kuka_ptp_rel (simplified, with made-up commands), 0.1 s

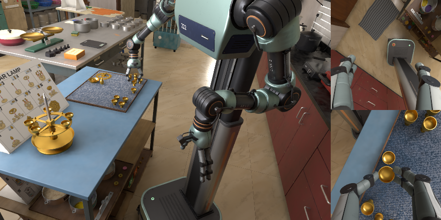R joints -40 59 54 114 -55 -51, 113 -620 854, 6 33 -94, 98 -19 0, 28, tips 0 -23 146, 12 22 147, -12 22 146. L joints -40 0 140 0 -100 89, 202 236 982, 1 0 -100, -1 -100 0, 126, tips 0 75 145, 12 -74 147, -12 -74 147. Torso joints 905. Base. Camera 571 646 1526, -41 -73 -55, -90 43 10

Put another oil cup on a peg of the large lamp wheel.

R: PTP_REL {A1 0.17, A2 1.56, A3 3.80, A4 -1.65, A5 0.82, A6 4.89}
R: GRIP(13.3)
